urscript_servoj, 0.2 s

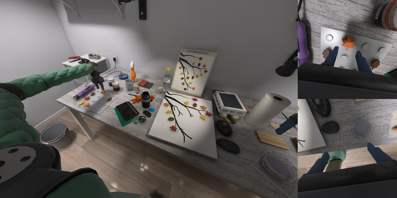R joints 125 83 -117 133 98 -93 49, 523 -422 1041, 0 0 -100, 0 -100 0, 110. L joints 63 75 -70 81 84 -82 4, 731 748 829, 0 0 -100, -2 -100 0, 51. Torso joints 631. Base. Head 21 41. Camera 138 31 1398, 70 27 -66, 35 -93 0
servoj([2.1847, 1.4472, -2.0502, 2.3183, 1.7055, -1.6164, 0.8597]) # right
rq_move(0) # right
servoj([1.0965, 1.3106, -1.2278, 1.4173, 1.4722, -1.4329, 0.0681]) # left
rq_move(138) # left
set_torso([0.631])
set_base([0.000, 0.000, 0.0000])
set_head([0.3626, 0.7100])

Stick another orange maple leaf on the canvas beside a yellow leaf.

servoj([1.0880, 1.3075, -1.2289, 1.4120, 1.4711, -1.4231, 0.0657]) # left
